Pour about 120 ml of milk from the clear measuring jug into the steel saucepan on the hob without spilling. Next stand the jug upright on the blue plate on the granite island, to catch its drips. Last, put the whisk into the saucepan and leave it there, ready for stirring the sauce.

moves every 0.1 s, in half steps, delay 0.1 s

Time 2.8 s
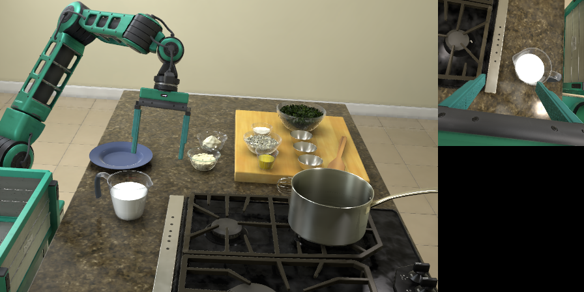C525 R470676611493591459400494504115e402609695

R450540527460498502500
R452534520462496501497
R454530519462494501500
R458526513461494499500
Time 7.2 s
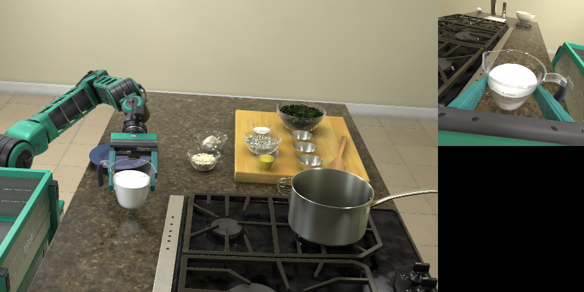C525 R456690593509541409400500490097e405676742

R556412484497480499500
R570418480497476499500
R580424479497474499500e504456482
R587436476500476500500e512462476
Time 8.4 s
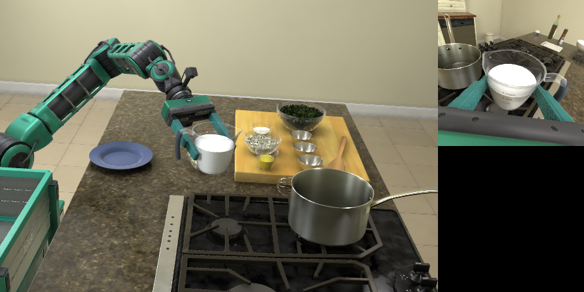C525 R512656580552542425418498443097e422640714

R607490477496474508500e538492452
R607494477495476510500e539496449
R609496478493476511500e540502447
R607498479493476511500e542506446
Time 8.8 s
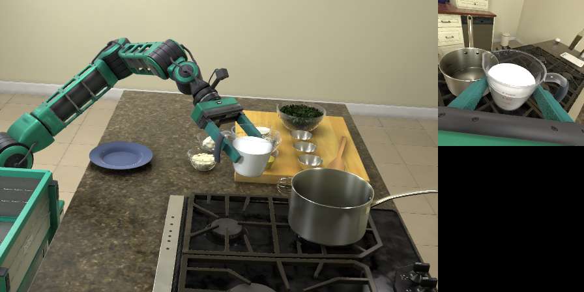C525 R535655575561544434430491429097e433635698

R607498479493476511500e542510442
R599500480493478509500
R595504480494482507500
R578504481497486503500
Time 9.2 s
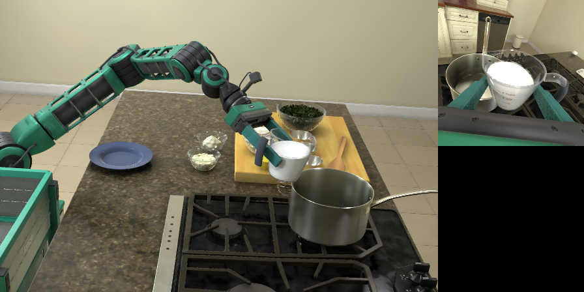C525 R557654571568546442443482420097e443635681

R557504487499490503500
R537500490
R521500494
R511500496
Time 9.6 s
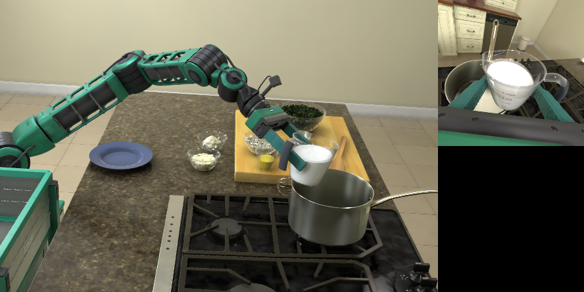C525 R568655569570547446448480417097e448636669

hold
hold
hold
hold
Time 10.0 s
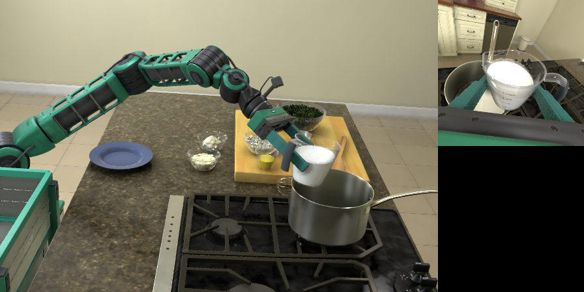C525 R568655569570547446448480417097e448637668

hold
R500496496
hold
hold
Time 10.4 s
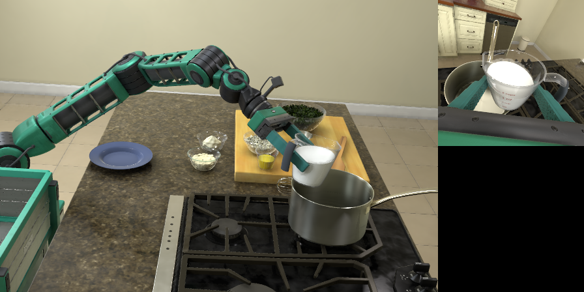C525 R568655569570547446448480417097e448637668

hold
hold
hold
hold
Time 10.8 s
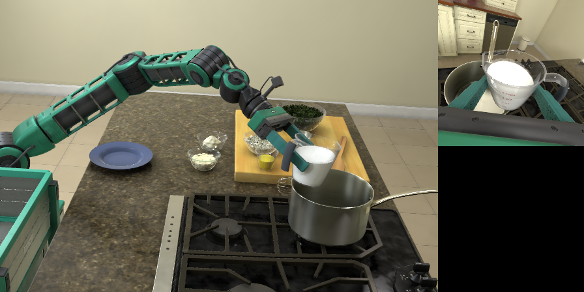C525 R568655569570547446448480417097e448637668

hold
hold
hold
hold
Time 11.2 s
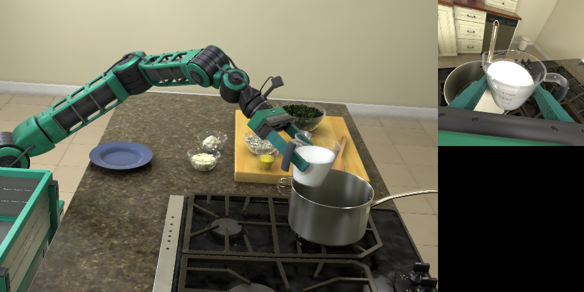C525 R568655569570547446448480417097e448637668

R499496496496500501500
R498496494495500504500
R496496495493500509500
R495494493490500512500
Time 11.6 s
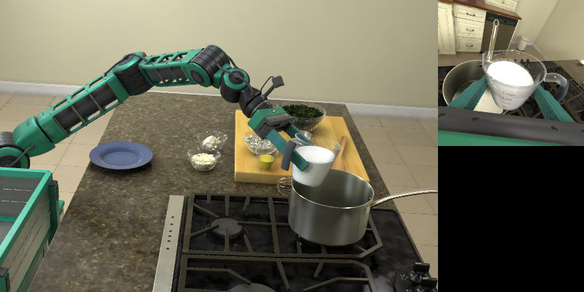C525 R568655568569547445449477417097e449637668

R495494493485500516500
R495494493484500519500
R495494493484500521500
R495494493484500521500
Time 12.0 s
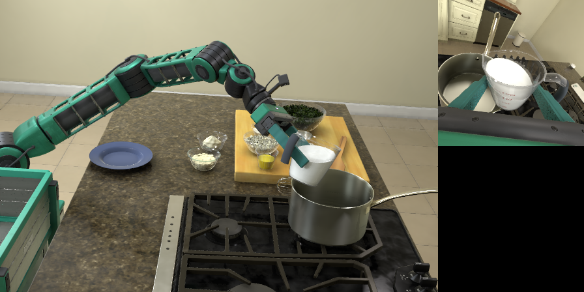C525 R567654568562550439453462420097e450639667

R499498496484500521500
R499498496482500520500
R498496494485500518500
R499496498487500516500
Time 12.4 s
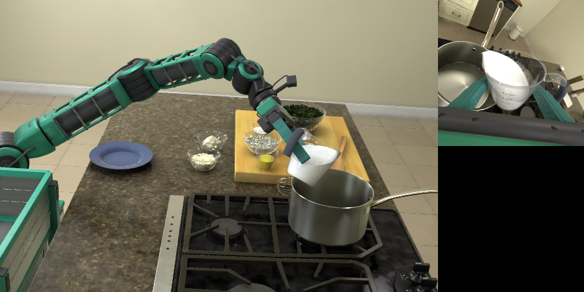C525 R566654567554551433460446426097e452641664

R500496496490500512500
R502498499493498509500
hold
R501498497499500503500
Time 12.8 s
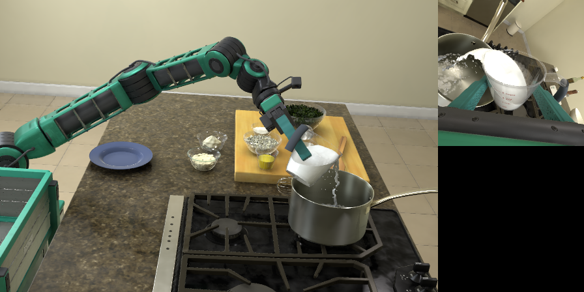C525 R566654567550551430466438430097e453642662

hold
R501498497496500501500
R500498500496500501500
hold
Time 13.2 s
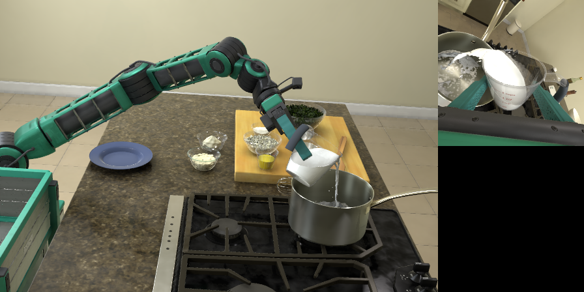C525 R566654567549551429466436431097e453642662

R500496496499500503500
R500498496499500503500
R500498496499500503500
R502498499498500501500
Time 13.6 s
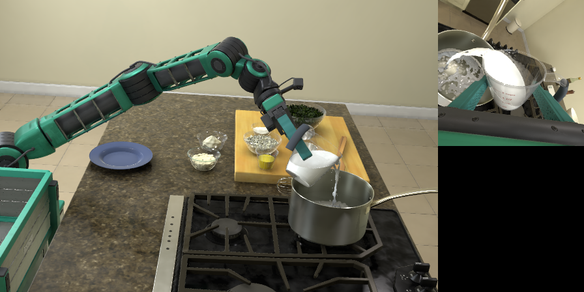C525 R566654567548551429467435431097e454643661

R501498497496500501500
R500498500497500503500
hold
R501496497499500503500
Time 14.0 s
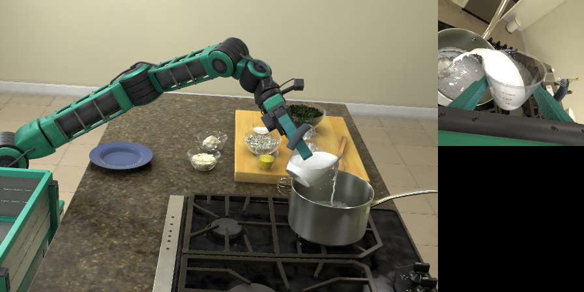C525 R566654567547551428469433432097e454643661

hold
R501498497498500501500
R501498497496500501500
hold
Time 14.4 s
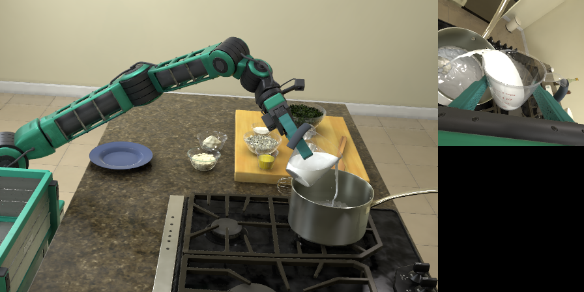C525 R566654567547551427470432433097e454643661

R501498497500500500500
R499498498503500497500
R499496496507500491500
R499496498512500485500
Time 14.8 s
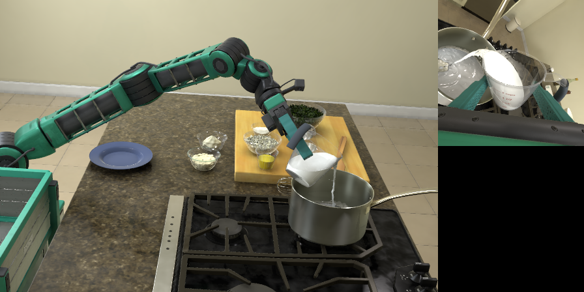C525 R566654567547551428469433433097e454643661

R501496497516500481500
R502498499518500479500
R501498497517500477500
R503498501517500477500
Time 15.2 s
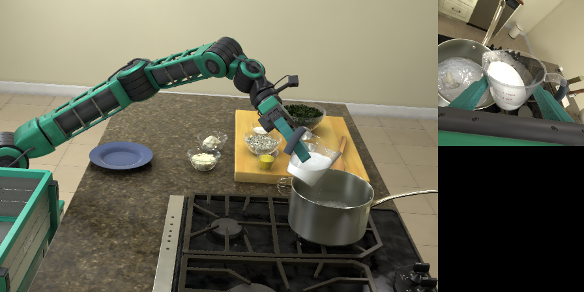C525 R566654567555551434460447425097e452641663

R504498499517500477500
R504500499517500477500e491502538
R505502502516500479500
R505502502513500482500
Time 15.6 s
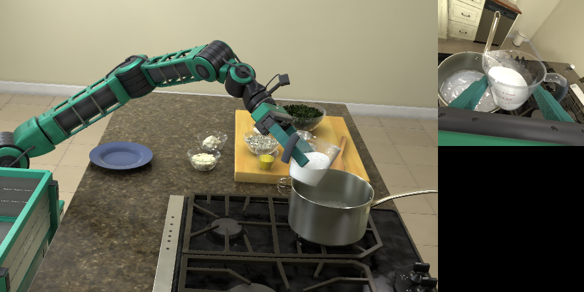C525 R567654567563550440453462420097e450639666

R504500500510502488500
R502500499507500491500
hold
hold
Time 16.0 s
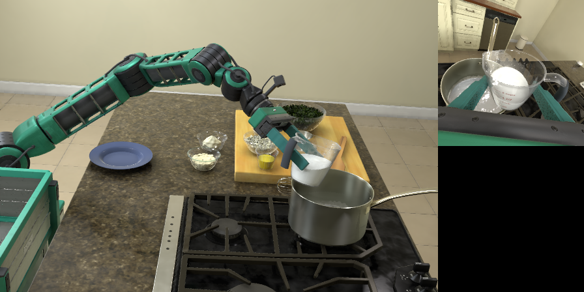C525 R568655568568547444450474417097e449638667

R501498497
hold
hold
hold
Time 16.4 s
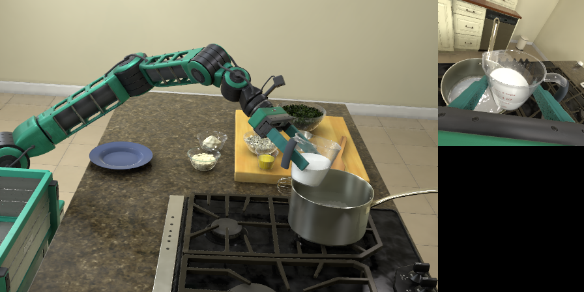C525 R568655568568547444450474417097e449638668

hold
hold
hold
hold
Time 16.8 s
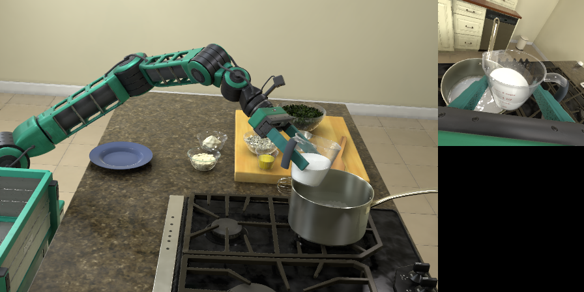C525 R568655568568547444450474417097e449638668

hold
hold
hold
hold
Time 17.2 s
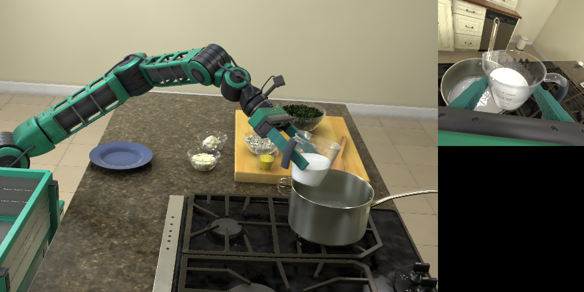C525 R568655568568547444450474417097e449638668

hold
hold
hold
hold
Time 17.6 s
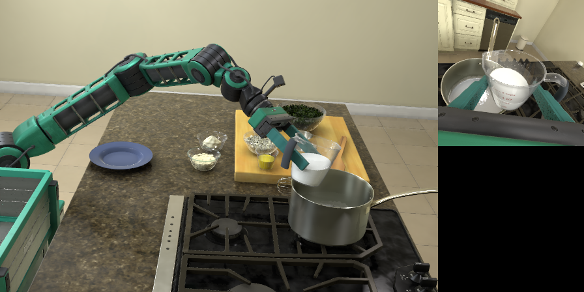C525 R568655568568547444450474417097e449638668

hold
hold
hold
hold
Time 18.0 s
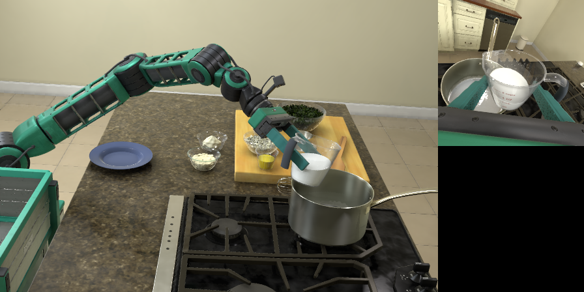C525 R568655568568547444450474417097e449638668

R496498501
R488498507500502500500
R475496518501504497500
R460494530503506497500
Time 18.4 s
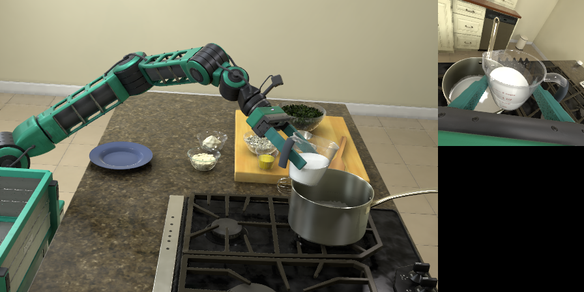C525 R566655570567547443449474418097e449638669

R441494541504510494500
R427496551505514492500
R418498560507518489500
R410496561508524486500e433520630
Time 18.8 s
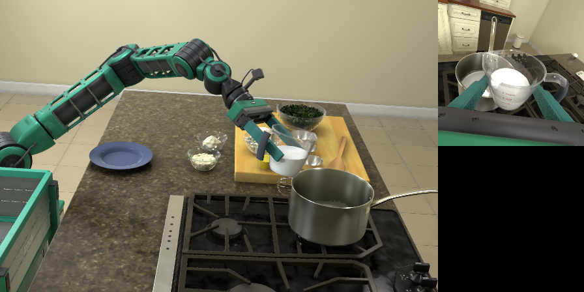C525 R553654580566546440442480421097e441636684

R408496562509526484500e430526626
R410498561509526484500e425530620
R409500564508526486500e421536615
R409500564504526488500
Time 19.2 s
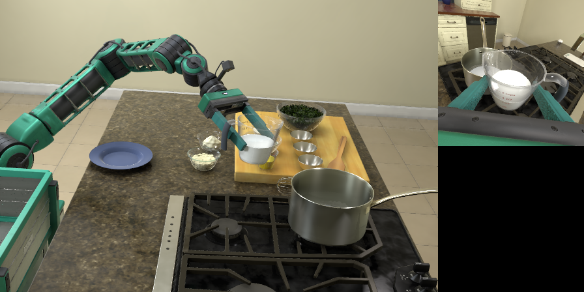C525 R534654593560543432427493432097e428638707

R407500567503526490500
R409502566502528493500
R409504570502528495500
R411506571501528497500e423560580
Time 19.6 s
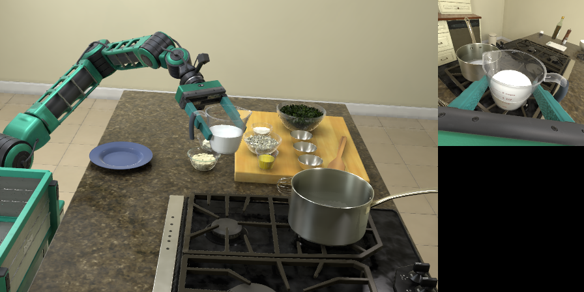C525 R514655608548541423415500447097e413645725

R411508570500526500500
R409510572498528501500
R409510570500528500500
R411512571500528500500
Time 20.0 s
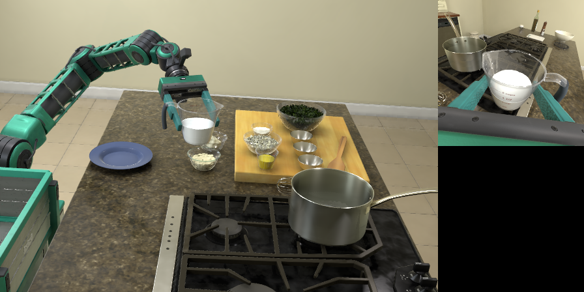C525 R497657622536541416408500461097e398653738

R411516571500528500500e429552545
R413520571498528501500
R409522572499528503500
R411526571501528502500
